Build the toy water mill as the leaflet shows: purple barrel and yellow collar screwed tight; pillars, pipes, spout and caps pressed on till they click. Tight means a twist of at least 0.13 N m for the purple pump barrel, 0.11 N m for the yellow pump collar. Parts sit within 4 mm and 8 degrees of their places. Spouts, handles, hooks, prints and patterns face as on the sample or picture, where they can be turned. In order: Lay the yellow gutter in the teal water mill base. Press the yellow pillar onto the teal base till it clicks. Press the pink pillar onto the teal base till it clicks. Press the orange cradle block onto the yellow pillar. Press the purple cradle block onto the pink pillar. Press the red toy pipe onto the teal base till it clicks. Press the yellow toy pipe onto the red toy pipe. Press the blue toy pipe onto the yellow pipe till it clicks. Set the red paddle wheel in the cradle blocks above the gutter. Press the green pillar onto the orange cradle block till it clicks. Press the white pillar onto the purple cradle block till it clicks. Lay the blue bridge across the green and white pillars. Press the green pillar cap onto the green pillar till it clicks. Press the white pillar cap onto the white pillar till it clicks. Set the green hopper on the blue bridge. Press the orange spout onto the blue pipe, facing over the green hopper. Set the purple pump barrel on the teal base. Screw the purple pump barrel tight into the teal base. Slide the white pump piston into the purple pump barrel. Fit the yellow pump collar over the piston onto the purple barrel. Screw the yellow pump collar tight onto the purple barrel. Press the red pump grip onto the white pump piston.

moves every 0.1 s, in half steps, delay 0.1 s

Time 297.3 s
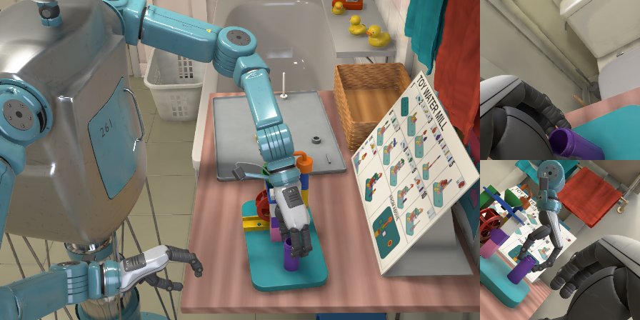C536 R472708437564574519571433521036t515521625i521572625m505573626e406644368 L525712462500600500461500592028t516476624i521433625m504434626e497643550

L499506501503534500500m500507497
L499506501503524500500i499513496
Lt498482495
L499504501t496482495m501506498
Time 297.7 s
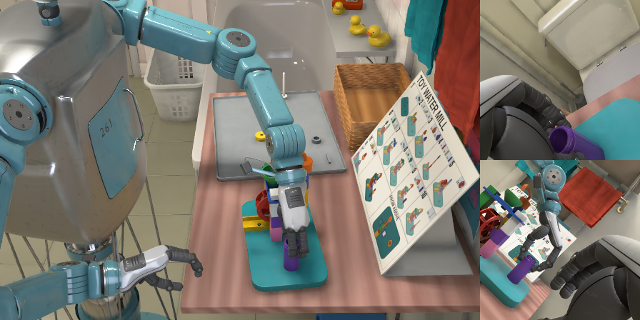C536 R472708437564574519571433521036t515521625i521572625m505573626e406644368 L525713462500600501478499598025t519474624i521433625m503435625e497643549

hold
hold
L499504501500512500500
L499504501500522500500
L499504501500518500500t494483495
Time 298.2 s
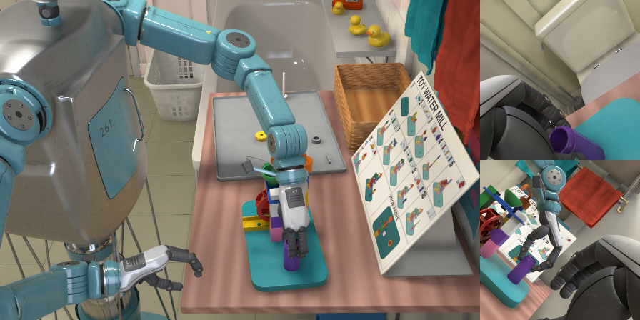C536 R472708437564574519571433521036t515521625i521572625m505573626e406644368 L526713462500600500485500599025t519474624i521433625m504435625e497645549

L497504500
L497504500500504500500
Lt491483495
hold
